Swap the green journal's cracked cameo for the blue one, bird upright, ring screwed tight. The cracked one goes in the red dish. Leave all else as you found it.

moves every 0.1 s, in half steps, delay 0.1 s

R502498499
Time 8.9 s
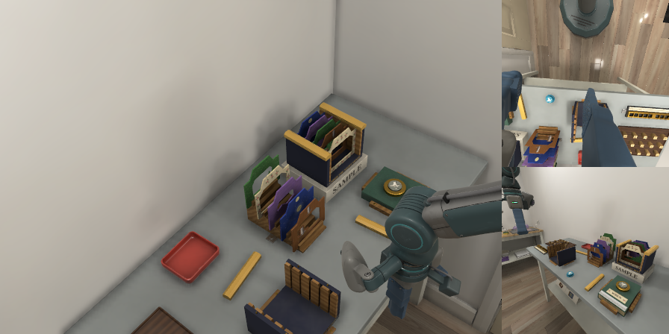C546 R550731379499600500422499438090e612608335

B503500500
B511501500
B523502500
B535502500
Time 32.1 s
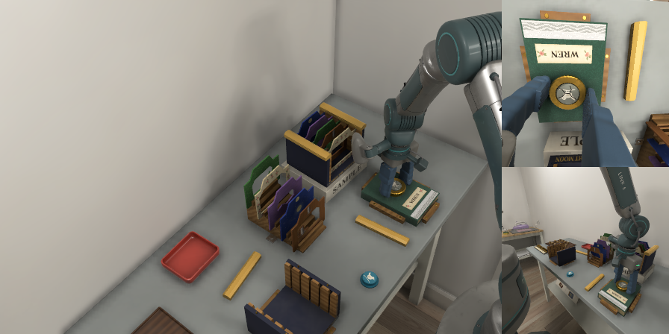C546 R567782494493600495418491443056e584639445

R500498496500498500490
R498498497500500500490
R498498497500500500490
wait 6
R507498489501452502500
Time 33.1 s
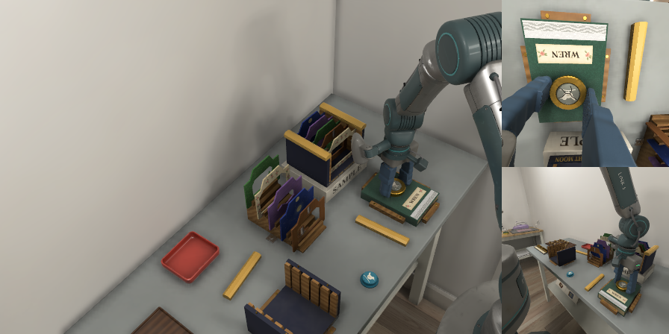C546 R567782494493600495418491443055e584639445

R517498482501404502500
R523498481500378500500
R528498487499378498500
R529498494499376498500
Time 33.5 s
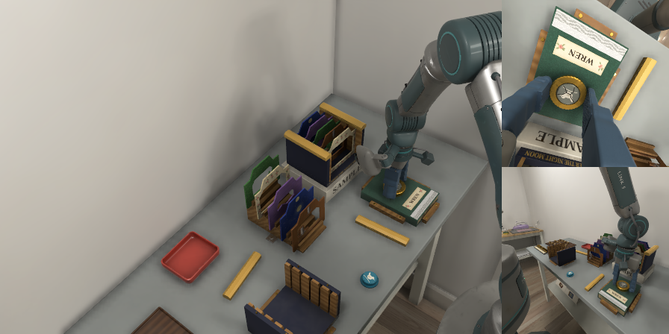C546 R570782491496600493458491410055e584638445

R531498500500376500500
R529498505500376500500
R526498512499376498500
R523498518499376498500
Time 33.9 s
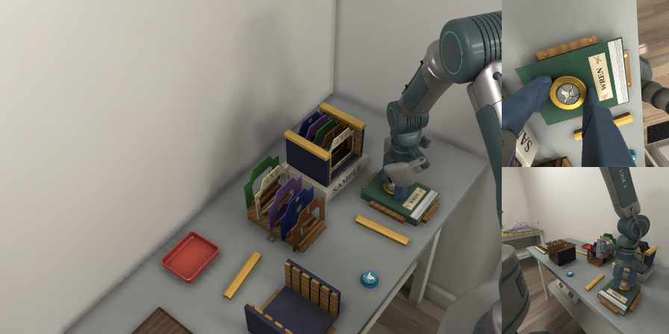C546 R575782491503600492541492409055e585638445

R519498523500376500500
R513498528502376499500
R505498527502384499500
R500498519502420499500
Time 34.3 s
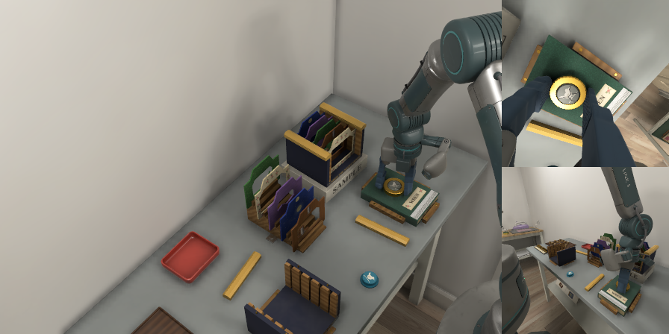C546 R579782495508600497596492472055e586639445

R499498510503460501500
R499494503503486501500
R500488500
R499486498
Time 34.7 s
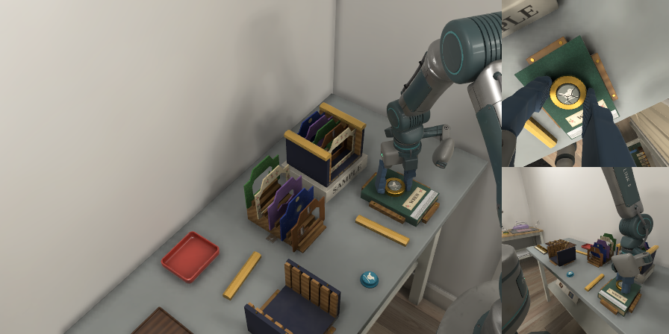C546 R580782498508600501599492510055e586639445

R499486498
R501490497
hold
hold
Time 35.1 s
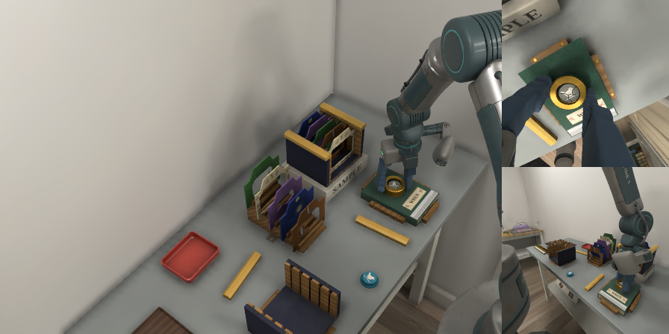C546 R580780498508600501599492510055e586637444

hold
hold
R498470497
R493448488
R468450456500502500500
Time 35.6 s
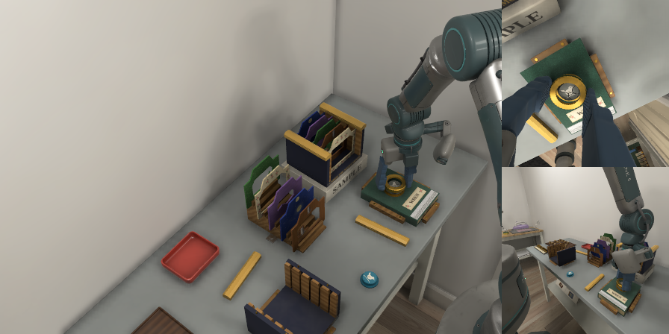C546 R579777498508600501599492510055e586636444

R442474419500504500500
R422490395499504498500
R418496389500504500500
R419498386498504501500
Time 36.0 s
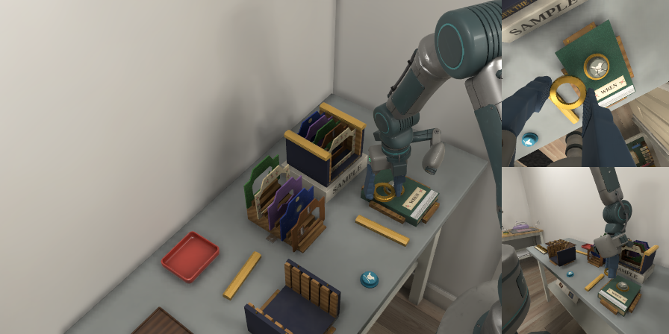C546 R566772480509600502599491507055e577626433

R420502388498504501500
R427516399498504501500
R442540419498504501500
R466562450
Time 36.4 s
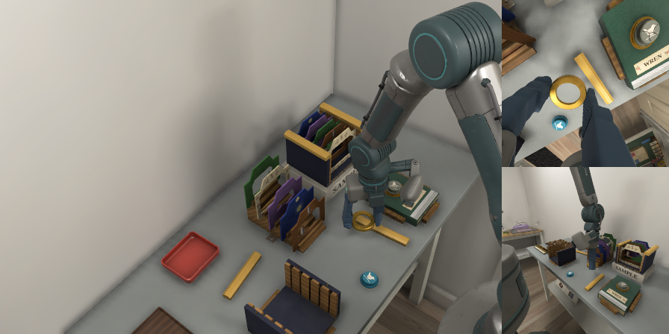C546 R553774461509600501599491504055e569624426

R487574480
R498562497
R502542499
R501518497
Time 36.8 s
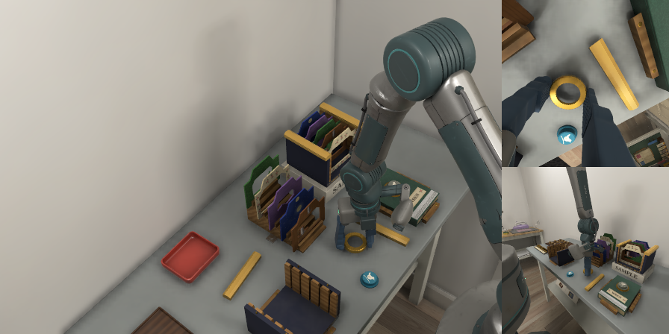C546 R550788457509600500600491504055e561632431

hold
hold
R502498499
hold
hold
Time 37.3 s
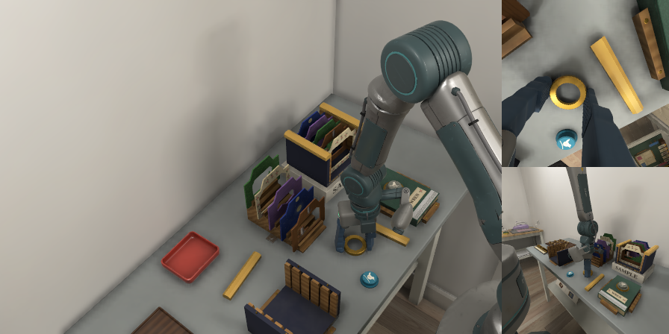C546 R550789457509600500600491504055e560634432

hold
R502498499
hold
hold
R502498499
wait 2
R500498500500500500510
hold
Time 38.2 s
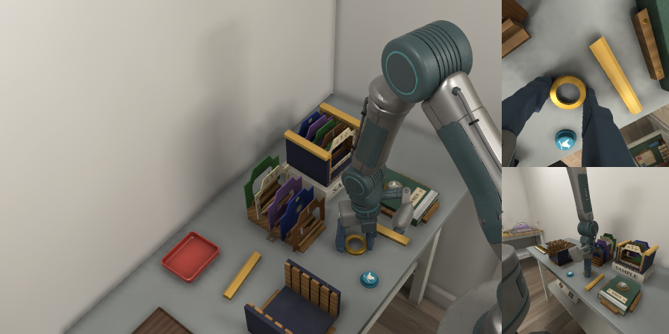C546 R550789457509600500600491504055e560634432

hold
R501498497
R502498496
R505494497
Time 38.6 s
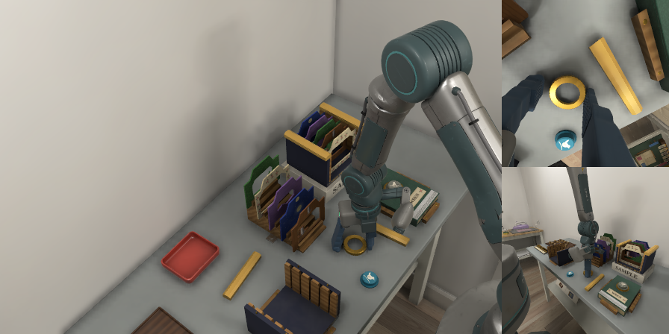C546 R550789457509600500600491504065e560635432

R506480498
R504458500
R504438500500504500500
R507424503500508500500
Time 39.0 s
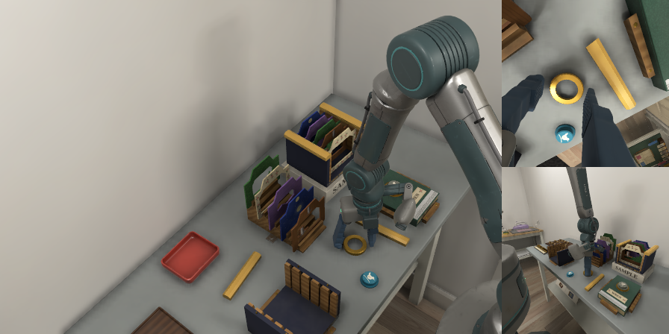C546 R551784458509600500600491504065e562632431

R519430519499526498496
R534452540501554497500
R549476559500578496490
R554492567498588497500
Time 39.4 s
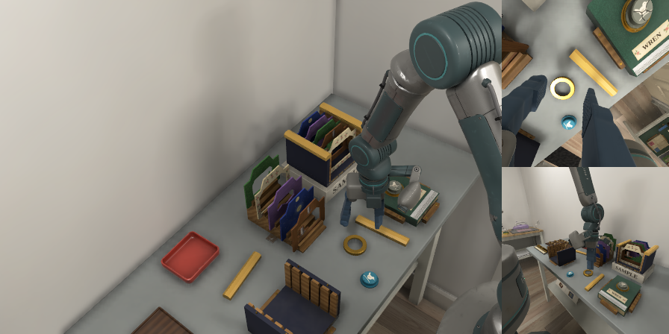C546 R556773463509600498597491478056e569623426

R553496573498592497495
R551500574498592497500
R549498578498590497495
R547498579498588497500
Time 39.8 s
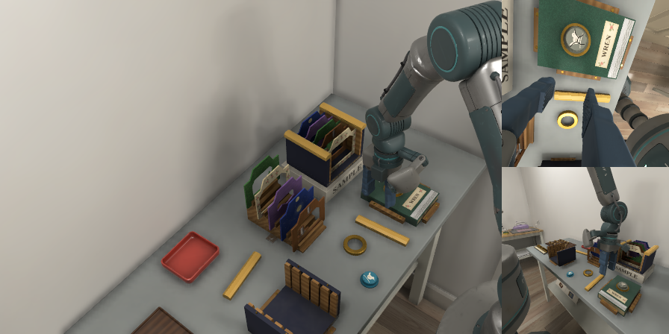C546 R566772478507599490565487425047e577628434

R542500570498576497500
R530504552499556498500
R516504530502534499500
R507500512502516499500
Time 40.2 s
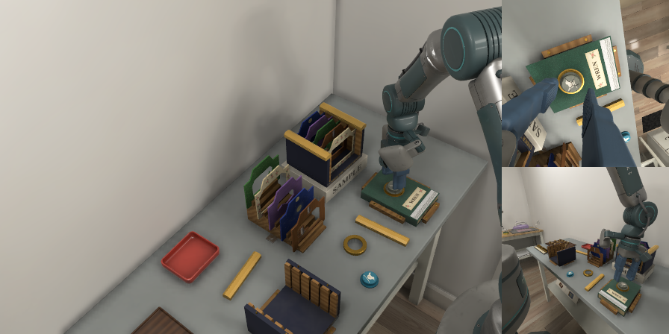C546 R573773492503599485523485404045e585635442

R501498502502504499497
hold
hold
hold
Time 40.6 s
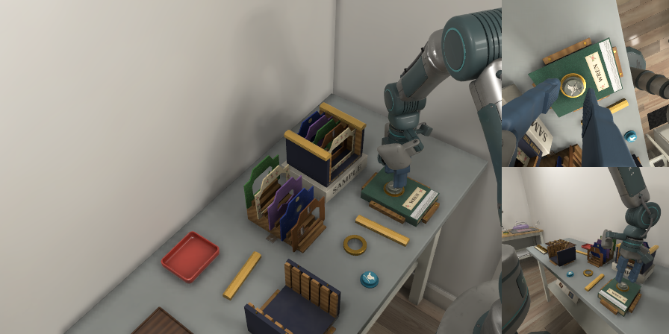C546 R574773493503599485519485403042e586636443

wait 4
R498496497
hold
R498496497
hold
hold
R498510497
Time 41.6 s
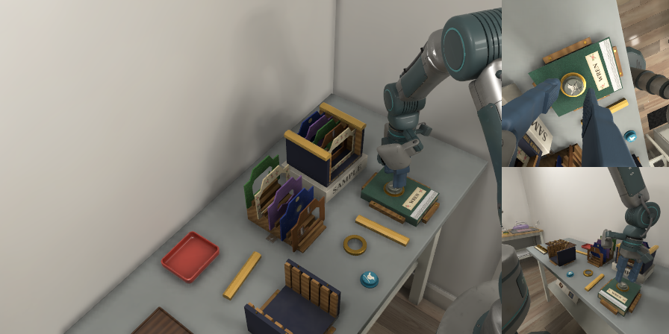C546 R574773492503599485519485403042e585636443

R495524496
R495530496
R498524497
R501518497
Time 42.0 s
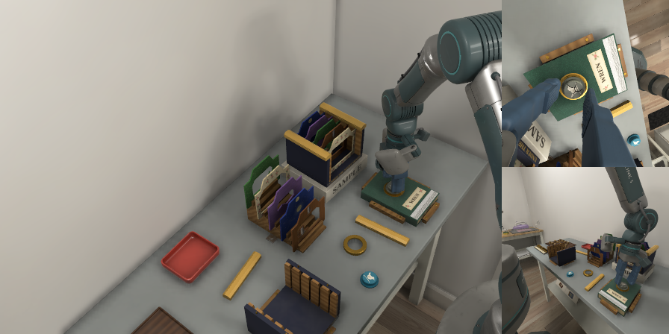C546 R573778492503599485519485403042e585638445

R501516497
R499510498
R497502502500500500486
hold
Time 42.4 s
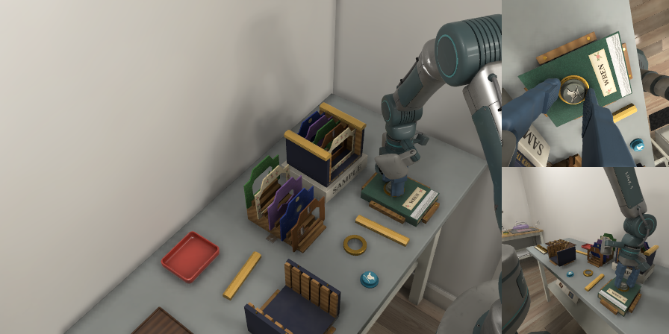C546 R573781492503599485519485403042e584641446

R500498500
hold
hold
R501498497500500500494
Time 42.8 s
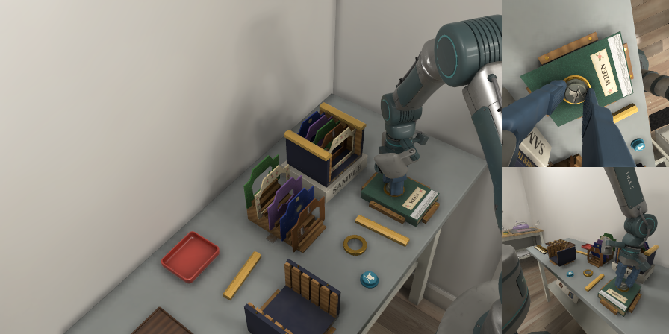C546 R573781493503599485519485403033e584641446

hold
hold
R499474498
R494448494
R472428478
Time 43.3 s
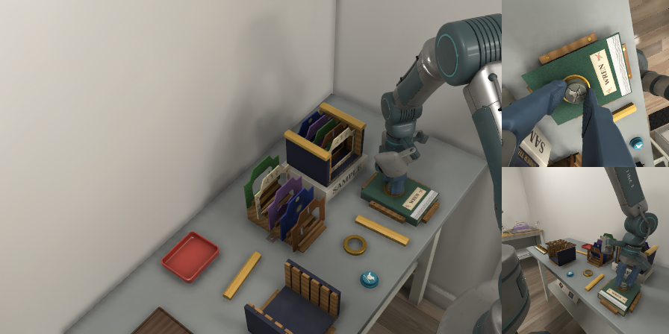C546 R573778493503599485519485403033e584640446

R443428455
R418432441
R408436433
R404440430
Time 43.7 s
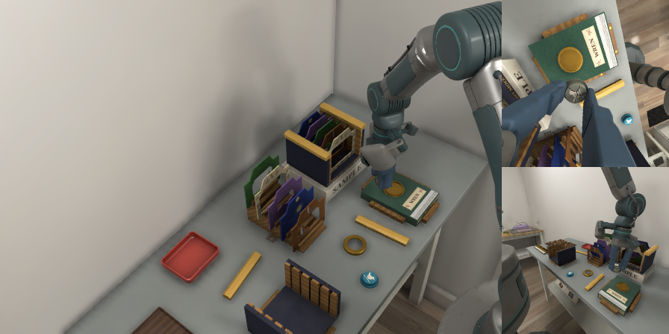C546 R561765484503599486519486403033e580629437

R403440429
R403440429
R403438429
R403440429
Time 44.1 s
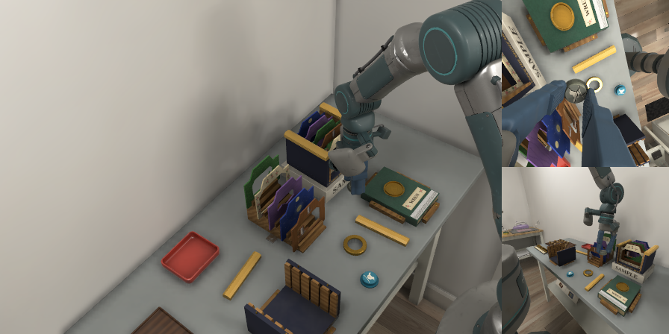C546 R542753470503599486519486403033e572620424

R400442431
R395452434
R387464441
R381488450500500500500
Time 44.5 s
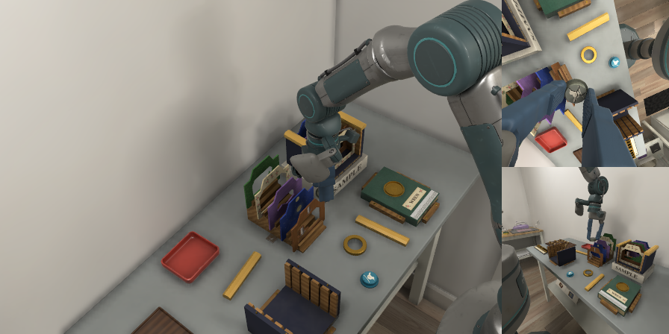C546 R521743456503599486519485403033e565615412

R377508462
R376532476
R378546487
R381554492
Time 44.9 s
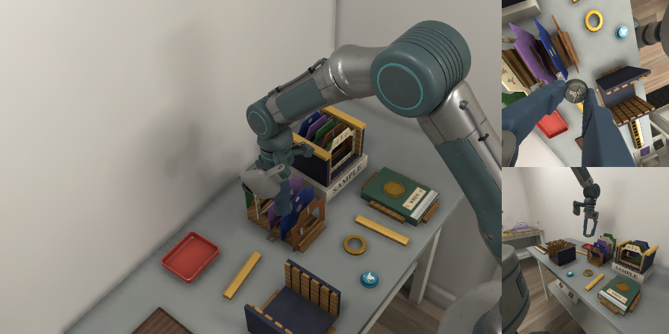C546 R497746449504599486519485403033e552620409

R383556494
R383558494
R382558496
R382558496
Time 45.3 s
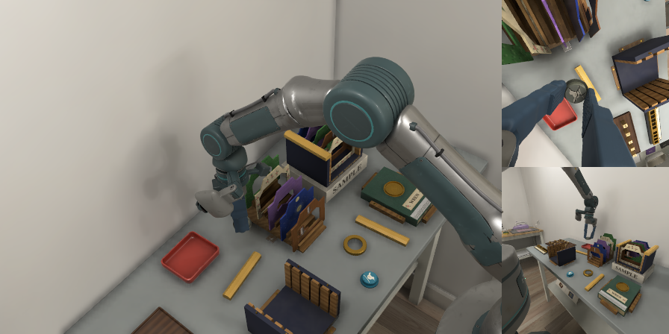C546 R473757447504599485519485403033e536636411

R384558495
R386560496
R396562497
R433562499
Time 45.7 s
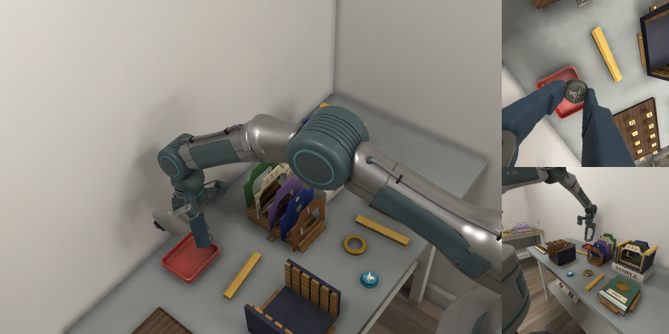C546 R449769446504599485519484403033e522659412

R472556501
R498532504
R504512502
hold
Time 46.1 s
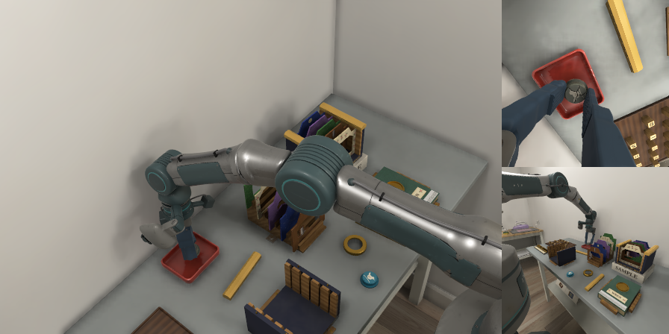C546 R443778446503599485519485403033e517675412

hold
hold
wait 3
R507496500
hold
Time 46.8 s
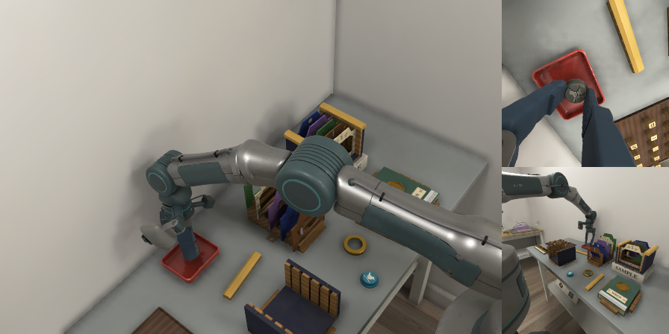C546 R443779446503599485519485403033e517675412

hold
R504496500
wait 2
R498518501
R492538503
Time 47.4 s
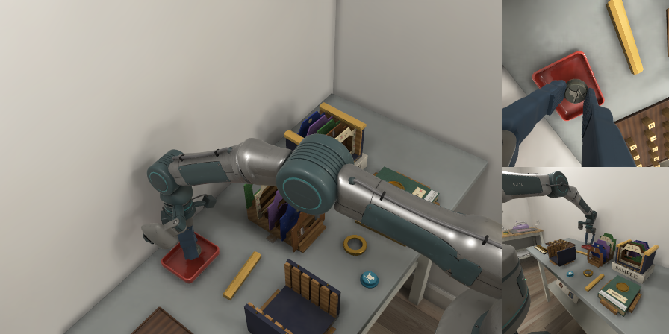C546 R443778446503599485519485403033e517675412

R494546502
R497532499501500502500
R503514498
hold
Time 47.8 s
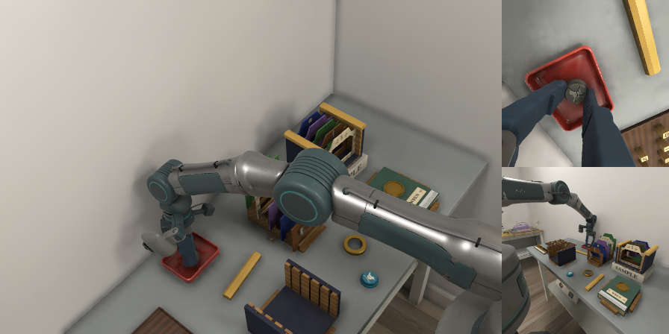C546 R442787446503599485519485403033e515683413

R504500500
hold
hold
R503500501500500500510
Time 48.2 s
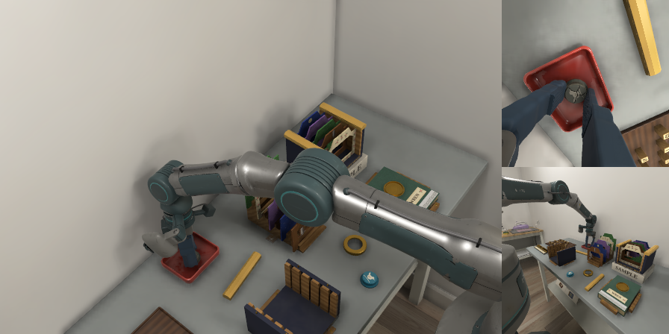C546 R442787446503599485519485403033e515683413

R503500501500500500508
hold
hold
R505496497
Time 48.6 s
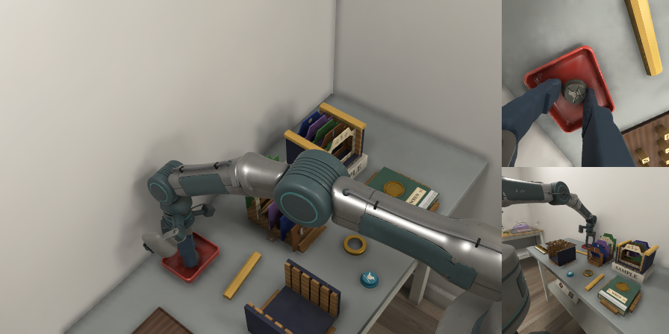C546 R442787446503599485519485403041e515684413

R506494494
R505480492
R502458496
R508434497501500502503
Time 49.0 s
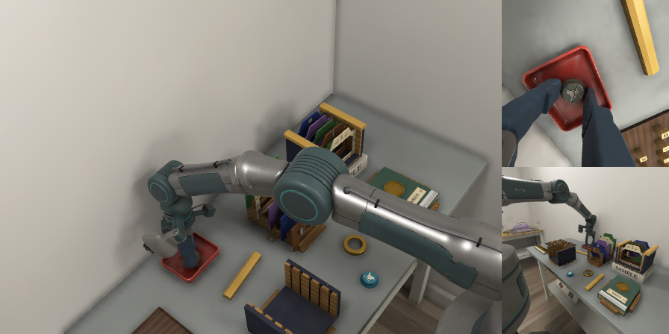C546 R442785446503599485519485403041e515682412

R517422497500502500503
R542420492500504500503
R574428486500504500500
R601434481500506500500
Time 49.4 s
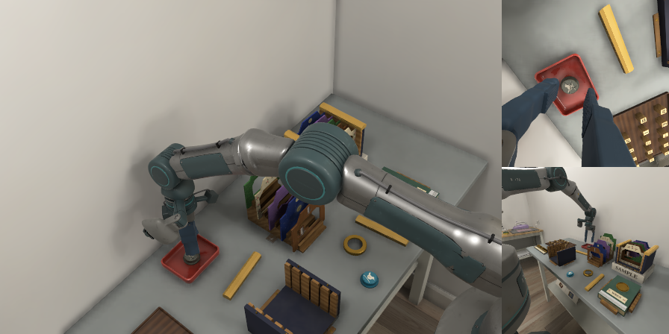C546 R447771445502599486517486403044e518667411

R614438478500508500500
R618442478499508498500
R618442478499508498500
R618446478499508498500
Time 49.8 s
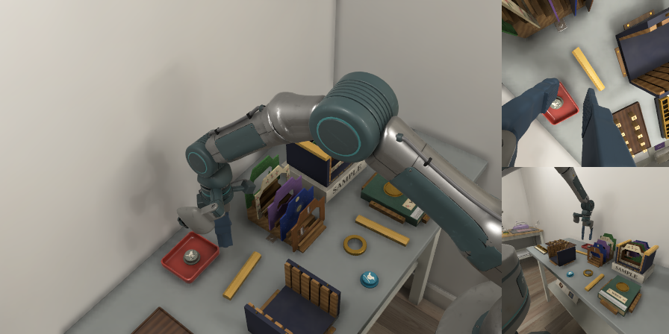C546 R472758440501599486512486402044e534635408

R621454478499508498500
R623468477499508498500
R625486478499508498500
R627506477499508498500
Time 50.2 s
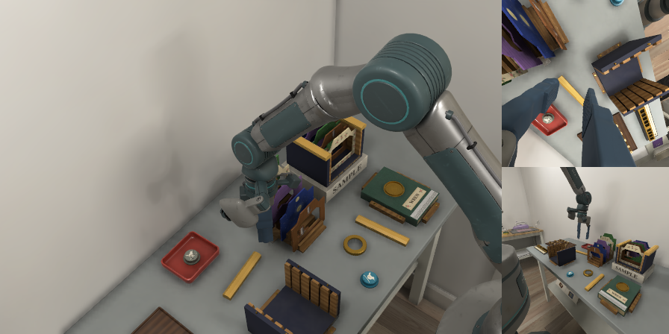C546 R496752436500599486506486401044e549620405

R624524476499508498500
R620538476499508498500
R617546479499508498500
R617550479499508498500
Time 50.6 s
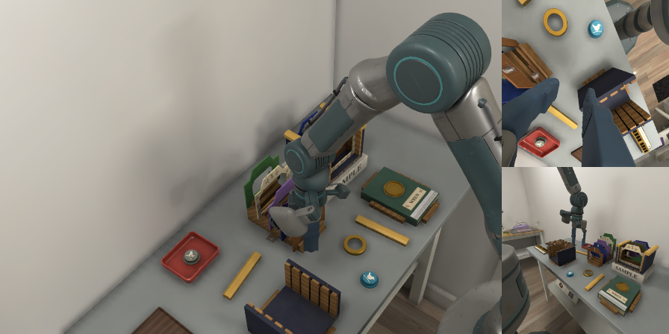C546 R517758433499599486501486401044e556615405

R615552477499508498500
R613552476499508498500
R608554477499508498500
R584556483
